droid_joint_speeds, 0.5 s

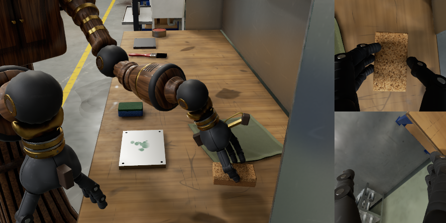R joints 53 0 61 0 -114 -90, 699 -237 181, 0 0 -100, 0 100 0, 126, tips 0 -75 145, 23 74 147, 0 74 147, -23 74 147. L joints 47 -9 49 -26 -74 133, 787 211 79, 41 29 -87, 57 -82 -1, 56, tips 0 39 145, 23 -24 145, 0 -35 147, -23 -35 147. Torso joints 863. Camera 1120 -424 614, -59 66 -47, 74 67 0

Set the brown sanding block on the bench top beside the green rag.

[0.00, 0.00, 0.00, 0.00, 0.00, 0.00, 0.00, 0.000, 0.000, 0.000, 0.000, 0.000, 0.000, 0.000, 0.000, 0.000, 0.000, 0.000, 0.000, 0.16, -0.02, -0.53, -0.07, 0.32, 0.20, 0.67, 0.000, 0.000, 0.000, 0.000, 0.000, 0.000, 0.000, 0.000, 0.000, 0.000, 0.000, 0.000, 0.000]
